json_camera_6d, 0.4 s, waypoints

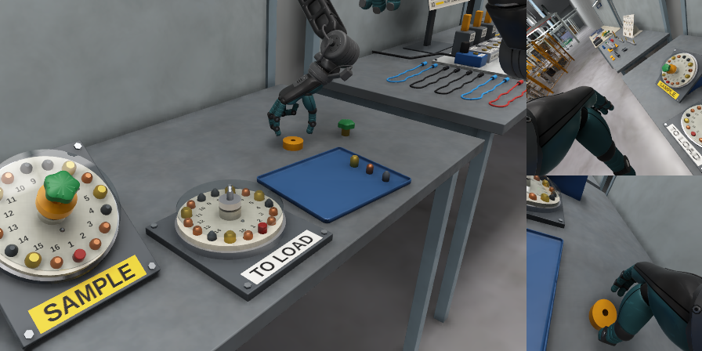R 76 -116 1205, -2 88 47, -99 3 -10, 65, tips 15 6 124, 23 87 125, 6 87 125, -10 40 66. L 156 -210 554, -1 88 47, 68 -34 65, 96, tips 15 12 123, 21 -106 124, 4 -106 125, -13 -107 122. Base. Camera 507, 1 -88 -47
{"right": {"position": [0.076, -0.116, 1.205], "rotation": [0.100, 0.467, -0.878, -0.995, 0.030, -0.098], "gripper": 0.065, "thumb": [0.015, 0.006, 0.124], "index": [0.023, 0.087, 0.125], "middle": [0.006, 0.087, 0.125], "ring": [-0.010, 0.040, 0.066]}, "left": {"position": [0.156, -0.210, 0.554], "rotation": [-0.735, -0.323, 0.596, 0.678, -0.336, 0.653], "gripper": 0.096, "thumb": [0.015, 0.012, 0.123], "index": [0.021, -0.106, 0.124], "middle": [0.004, -0.106, 0.125], "ring": [-0.013, -0.107, 0.122]}, "base": [0.000, 0.000, 0.000]}

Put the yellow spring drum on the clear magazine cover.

{"right": {"position": [0.077, -0.091, 1.220], "rotation": [0.095, 0.466, -0.880, -0.995, 0.032, -0.091], "gripper": 0.066, "thumb": [0.015, 0.006, 0.124], "index": [0.023, 0.087, 0.125], "middle": [0.006, 0.088, 0.125], "ring": [-0.010, 0.040, 0.066]}, "left": {"position": [0.156, -0.210, 0.555], "rotation": [-0.735, -0.323, 0.596, 0.678, -0.336, 0.654], "gripper": 0.096, "thumb": [0.015, 0.012, 0.123], "index": [0.021, -0.106, 0.124], "middle": [0.004, -0.106, 0.125], "ring": [-0.013, -0.107, 0.122]}, "base": [0.000, 0.000, 0.000]}
